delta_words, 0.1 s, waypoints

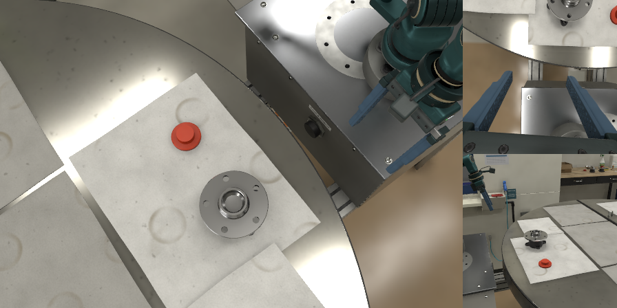R 186 657 244, -30 94 -17, -54 -2 84, 80. Camera 879, -5 94 33, 100 5 0

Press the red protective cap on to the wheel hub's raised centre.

R close 6
